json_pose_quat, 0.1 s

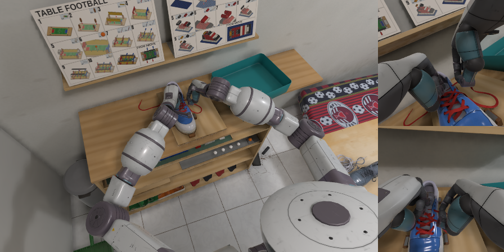R 887 -9 889, 11 44 -89, 94 -33 -5, 0, tips 24 49 134, 28 64 136, 9 56 79. L 924 43 886, 42 -29 -86, -84 22 -49, 0, tips 30 -55 100, 26 -59 153, 9 -54 93. Base. Camera 176 271 1826, 51 -20 -84, -37 -93 0
{"right": {"position": [0.887, -0.009, 0.889], "rotation": [0.156, -0.796, -0.558, -0.176], "gripper": 0.000, "thumb": [0.024, 0.049, 0.134], "index": [0.028, 0.064, 0.136], "middle": [0.009, 0.056, 0.079]}, "left": {"position": [0.924, 0.043, 0.886], "rotation": [0.087, -0.571, 0.777, -0.251], "gripper": 0.000, "thumb": [0.030, -0.055, 0.100], "index": [0.026, -0.059, 0.153], "middle": [0.009, -0.054, 0.093]}, "base": [0.000, 0.000, 0.000]}

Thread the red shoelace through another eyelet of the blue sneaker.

{"right": {"position": [0.888, -0.007, 0.885], "rotation": [0.201, -0.786, -0.543, -0.217], "thumb": [0.025, 0.060, 0.128], "index": [0.030, 0.054, 0.130], "middle": [0.009, 0.055, 0.079]}, "left": {"rotation": [0.088, -0.571, 0.777, -0.251], "thumb": [0.030, -0.054, 0.099], "index": [0.026, -0.059, 0.154]}}
